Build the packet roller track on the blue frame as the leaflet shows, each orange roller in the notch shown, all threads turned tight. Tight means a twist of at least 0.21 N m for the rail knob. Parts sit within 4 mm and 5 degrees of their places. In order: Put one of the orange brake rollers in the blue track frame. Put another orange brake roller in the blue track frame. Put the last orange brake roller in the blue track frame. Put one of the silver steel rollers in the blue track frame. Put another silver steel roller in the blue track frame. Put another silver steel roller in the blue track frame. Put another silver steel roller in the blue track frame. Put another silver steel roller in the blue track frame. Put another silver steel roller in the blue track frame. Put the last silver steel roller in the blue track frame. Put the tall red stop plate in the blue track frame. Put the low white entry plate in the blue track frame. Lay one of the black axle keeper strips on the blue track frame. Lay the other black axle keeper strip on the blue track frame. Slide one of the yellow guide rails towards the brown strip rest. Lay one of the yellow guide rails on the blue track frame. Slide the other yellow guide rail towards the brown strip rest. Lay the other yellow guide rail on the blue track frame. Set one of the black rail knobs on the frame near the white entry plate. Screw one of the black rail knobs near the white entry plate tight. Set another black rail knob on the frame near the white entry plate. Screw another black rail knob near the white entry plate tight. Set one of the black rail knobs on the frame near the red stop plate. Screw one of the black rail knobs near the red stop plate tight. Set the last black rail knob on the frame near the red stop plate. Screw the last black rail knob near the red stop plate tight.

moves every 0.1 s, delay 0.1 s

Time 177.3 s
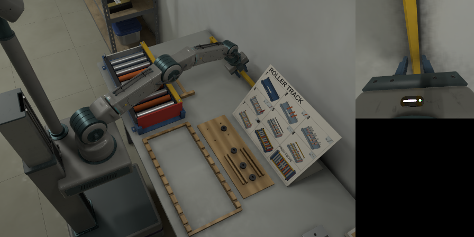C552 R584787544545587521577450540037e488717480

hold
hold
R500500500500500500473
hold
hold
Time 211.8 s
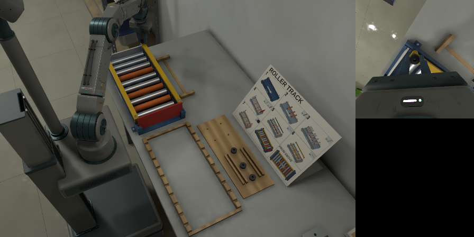C552 R451768586500600500583500445025e424688505

R500500500500556500500
R500500500500556500500
R500500500500557500500
R501500500500557500500
R501500500500556500500
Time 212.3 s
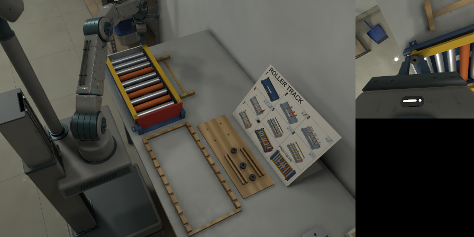C552 R451768586501600500509500400025e419689506

R501500500500556500500
R500500500500557500500
R500500500500557500500
R500500500500556500500e488507504
R500500499500556500500
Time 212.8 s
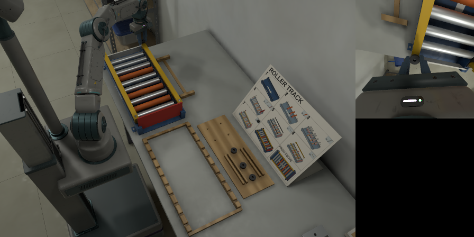C552 R451768586501600500416500446025e413692508

R500500499500556500500
R500500499500553500500
R500500499500534500500
R500499499500514500500
hold
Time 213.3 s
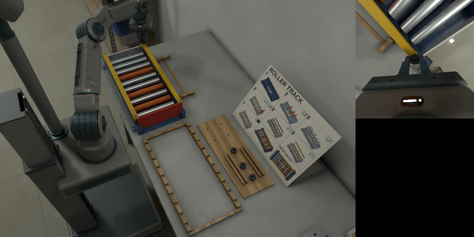C552 R451768586501600500401501513025e410694509

hold
R500499500499478500510
R500499500500456500509
R501499500500444500500
R500500499500443500500
